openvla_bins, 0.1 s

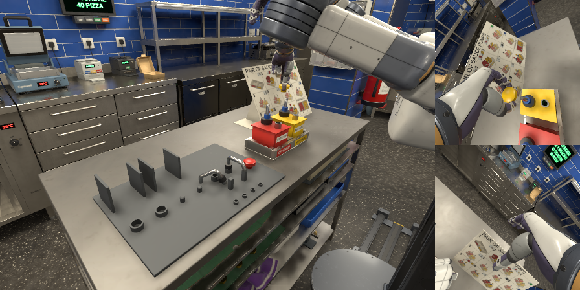R 188 -490 917, 0 89 45, -83 -25 50, 96, tips 15 -12 123, 21 106 124, 4 106 125, -13 107 122, -28 104 102. L 255 -226 886, 0 89 45, -26 43 -86, 33, tips 14 -23 124, 24 -71 125, 6 -71 125, -10 -42 56, -22 -42 51. Base. Camera 421, 0 -89 -45

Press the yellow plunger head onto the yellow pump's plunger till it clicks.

128 128 128 128 128 128 255 128 128 128 128 128 128 128 128 128 128 128 128 128 128 128 129 130 127 128 128 128 49 128 128 128 128 128 128 128 128 128 128 128 128 128 128 128 128 128 128
